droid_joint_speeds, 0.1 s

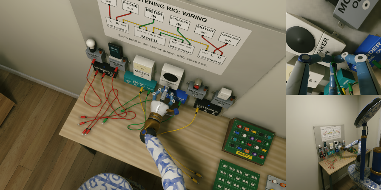R joints -115 -52 -104 125 5 -52 127, 673 -38 237, 100 1 -5, -5 1 -100, 7, tips 0 -12 132, 9 6 131, -9 5 131. Torso joints 460. Base. Camera 199 -93 1282, 35 13 -93, 38 -92 1

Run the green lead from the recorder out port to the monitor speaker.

[-0.12, -0.06, -0.07, -0.16, 0.00, 0.06, -0.04, 1.00, 0.000, 0.000, 0.000, 0.000, 0.000, 0.000, 0.000, 0.000, 0.000, -0.001, 0.000, 0.000, 0.00]
